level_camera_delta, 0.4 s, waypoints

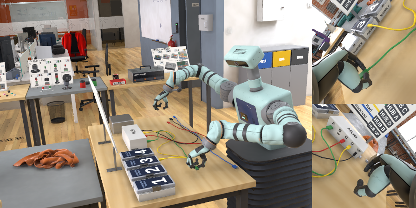R -2 564 1810, 0 100 0, -96 0 -28, 15, tips 14 20 91, 14 59 92, 5 37 62. L 137 664 1257, 0 100 0, 100 0 9, 2, tips 14 -28 90, 15 -48 92, 5 -38 53. Base. Camera 696, -2 28 96, 100 5 0

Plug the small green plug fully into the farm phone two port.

R500500500500500500501t500500500i500500500m500500500 L491487504501533500498t502483491i503516489m500501500
